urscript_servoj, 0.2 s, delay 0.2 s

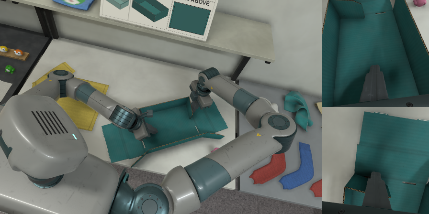R joints 104 48 -119 99 -84 69 -79, 616 -328 790, 1 0 -100, -80 -60 -1, 0. L joints 62 6 -85 124 -144 87 56, 443 -182 780, 35 -47 -81, -80 -60 0, 0. Torso joints 591. Base. Camera -39 -209 1745, 54 3 -84, 28 -95 14
servoj([1.8110, 0.8395, -2.0855, 1.7341, -1.4714, 1.2091, -1.3828]) # right
rq_move(255) # right
servoj([1.0851, 0.1101, -1.4873, 2.1649, -2.5089, 1.5101, 0.9852]) # left
rq_move(255) # left
set_torso([0.591])
set_base([0.000, 0.000, 0.0000])

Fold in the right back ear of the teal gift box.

servoj([1.8241, 0.8085, -2.0959, 1.8150, -1.4831, 1.1948, -1.2754]) # right
servoj([1.0824, 0.1106, -1.4932, 2.1541, -2.5104, 1.5092, 0.9822]) # left
